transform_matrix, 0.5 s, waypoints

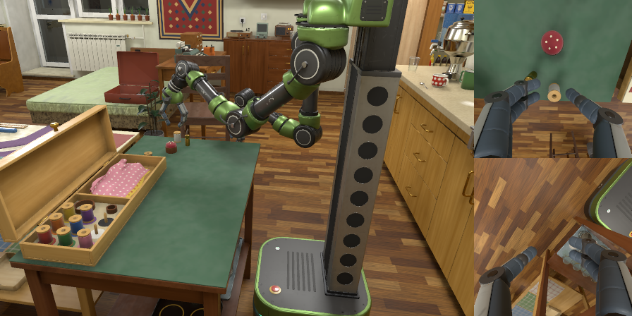R 399 -406 708, 0 0 -100, -67 74 -1, 50, tips 0 -34 146, 12 32 147, -12 33 147. L 630 -144 866, -1 1 -100, 100 -8 -1, 39, tips 0 28 145, 12 -28 147, -12 -28 147. Base. Camera 172 1264 1371, 12 -90 -42, -99 -14 1
right matrix: -0.743 -0.670 0.005 0.399 -0.670 0.743 -0.003 -0.406 -0.001 -0.006 -1.000 0.708; gripper: 0.050; thumb: 0.000 -0.034 0.146; index: 0.012 0.032 0.147; middle: -0.012 0.033 0.147
left matrix: 0.077 0.997 -0.006 0.630 0.997 -0.077 0.008 -0.144 0.007 -0.007 -1.000 0.866; gripper: 0.039; thumb: 0.000 0.028 0.145; index: 0.012 -0.028 0.147; middle: -0.012 -0.028 0.147
base: 0.000 0.000 0.000

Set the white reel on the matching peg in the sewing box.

right matrix: -0.743 -0.670 0.005 0.399 -0.670 0.743 -0.004 -0.406 -0.001 -0.006 -1.000 0.708; index: 0.012 0.033 0.147
left matrix: 0.104 0.995 -0.004 0.634 0.995 -0.104 0.004 -0.186 0.003 -0.004 -1.000 0.850; thumb: 0.000 0.028 0.146; index: 0.012 -0.027 0.147; middle: -0.012 -0.027 0.147
